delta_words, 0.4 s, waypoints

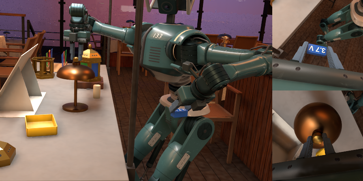R -256 242 1514, 0 100 0, 95 0 -30, 27. L 164 313 1048, -32 66 67, 90 -1 44, 51. Base. Camera 485, 2 24 97, 100 -6 0

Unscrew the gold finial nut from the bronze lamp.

R right 0 tipaway 0 open 15 L right 1 close 10 B500500500
